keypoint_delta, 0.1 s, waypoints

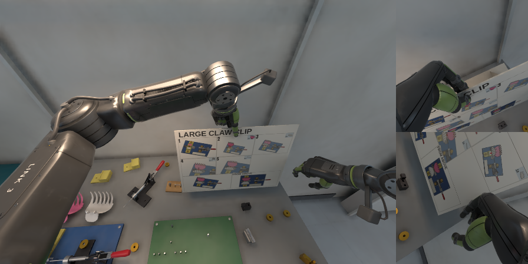R 385 438 265, 14 96 25, -66 -10 75, 21, tips 14 22 124, 15 73 125, 6 43 74, -10 40 66, -21 39 60. L 123 280 355, 34 94 -9, 3 -11 -99, 0, tips 16 -33 125, 23 -48 125, 6 -47 125, -10 -42 58, -22 -41 52. Base. Head -3 39. Camera 635, 0 63 78, 100 0 0

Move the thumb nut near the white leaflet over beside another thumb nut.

R500501499497499504502500497t500500500i500499500m500500500r500500500l500500500 L517521501503500502503500502t500494498i499501499m500503498r500500500l501501501 B500500500
